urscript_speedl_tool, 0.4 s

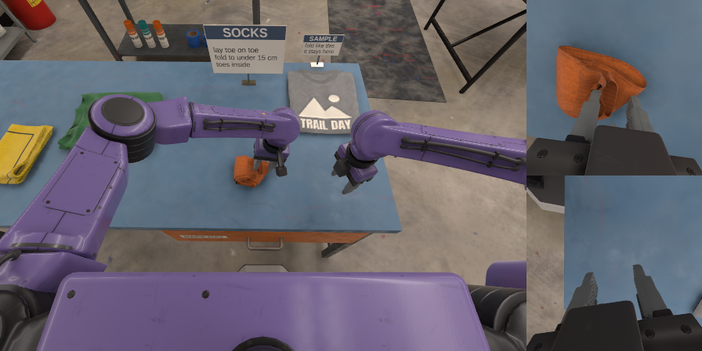R 218 572 276, 0 100 0, -35 0 94, 50. L 0 651 366, -23 97 0, 97 23 1, 37. Base. Head 0 63. Camera 1536, 0 89 45, 100 0 0

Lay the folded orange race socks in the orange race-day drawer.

speedl(in_tool([0.000, 0.000, 0.000, 0.00, 0.00, 0.00]), a=5) # right
rq_move(121) # right
speedl(in_tool([-0.020, 0.006, -0.069, -0.25, 0.00, 0.00]), a=5) # left
rq_move(142) # left
set_base([0.000, 0.000, 0.000])
set_head([0.00, 0.00])
